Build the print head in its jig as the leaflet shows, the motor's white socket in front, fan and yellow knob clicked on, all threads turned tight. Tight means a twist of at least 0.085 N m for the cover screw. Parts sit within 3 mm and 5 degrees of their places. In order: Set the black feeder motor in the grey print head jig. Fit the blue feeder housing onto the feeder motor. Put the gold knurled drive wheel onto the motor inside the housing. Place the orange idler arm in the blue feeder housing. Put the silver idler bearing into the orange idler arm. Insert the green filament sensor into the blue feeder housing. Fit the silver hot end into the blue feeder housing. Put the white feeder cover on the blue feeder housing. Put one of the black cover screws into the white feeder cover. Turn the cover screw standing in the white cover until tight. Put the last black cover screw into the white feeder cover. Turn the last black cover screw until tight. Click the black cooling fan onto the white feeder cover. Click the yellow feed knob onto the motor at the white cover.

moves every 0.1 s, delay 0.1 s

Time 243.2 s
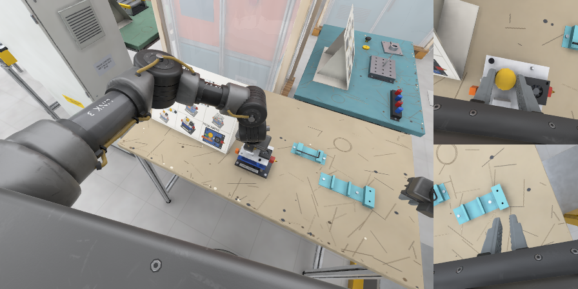C556 R637637295523592531580500439014e659546233 L536655354519591538588500453034e467568337 E514555

hold
hold
L500498500
L500498500500500500513
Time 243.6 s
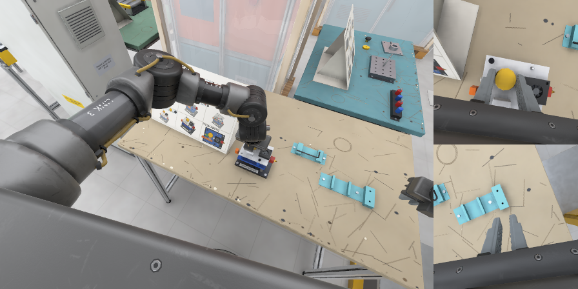C556 R637637295523592531580500439014e659546233 L536656354519591538588500453034e467568337 E514555

hold
L500500500
hold
hold
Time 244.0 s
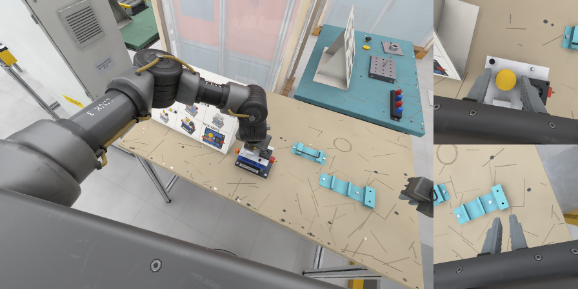C556 R637637295523592531580500439014e659546233 L536655355519591538589500453047e467568338 E514555

L500501499
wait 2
L500490499
L498477499
L490463500
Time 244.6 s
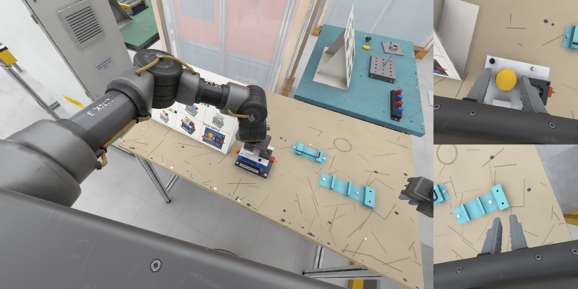C556 R637637295523592531580500439014e659546233 L536654354519591538588500453047e467566338 E514555

L479457500e480468510
L465459500e467468512
L454465500e460465511
L448472500e456463508
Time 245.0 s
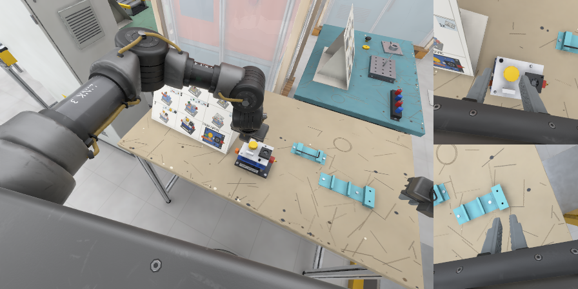C556 R637637295523592531580500439014e658546233 L529640354520590538588500453047e459557341 E514555

L451475500
L461480500
L472486499
L485493500
